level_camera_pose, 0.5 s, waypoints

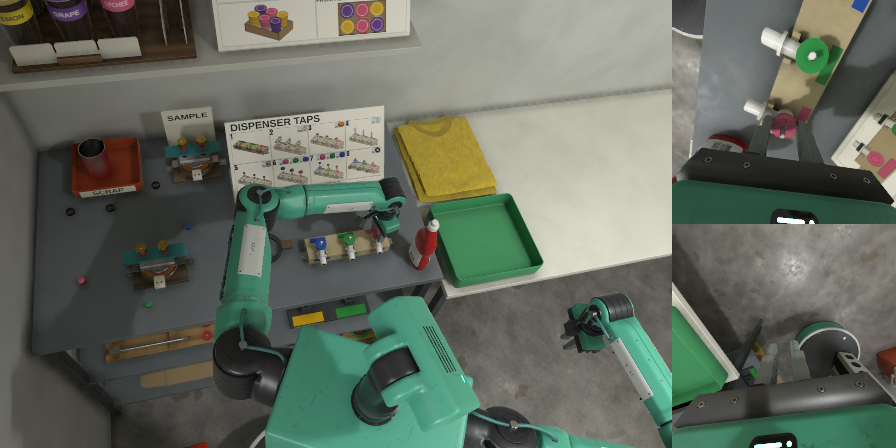R 726 1286 473, -1 100 0, 2 0 -100, 17. L 263 1382 827, 0 100 1, -42 -1 91, 33. Base. Camera 1453, 8 85 52, 100 -10 0
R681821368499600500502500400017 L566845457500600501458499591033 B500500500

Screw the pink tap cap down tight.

L565846457500600500456500590043
